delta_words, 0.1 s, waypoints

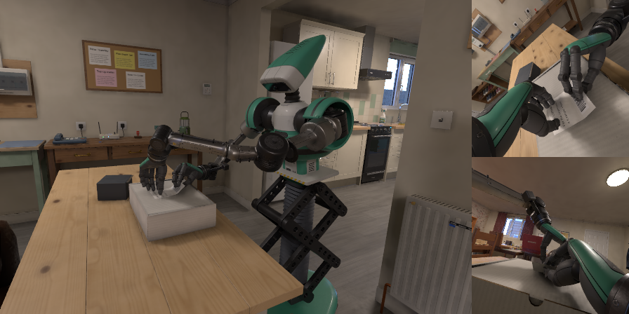R -197 302 902, -29 47 -84, -55 -80 -25, 0, tips 15 41 124, 23 51 126, 7 52 124, -10 43 56, -22 42 51. L -260 305 863, -1 100 1, 52 1 -85, 31, tips 15 -24 125, 21 -70 125, 4 -70 126, -13 -70 122, -28 -73 109. Base. Camera 1205, 1 21 98, 100 -3 0

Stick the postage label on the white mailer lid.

R left 1 tipleft 1t501510496i499494498m499495497r501499500l501499501 L down 4 tipaway 1 close 1t500500500i500500500m500500500r500501501l500500500 B500500500
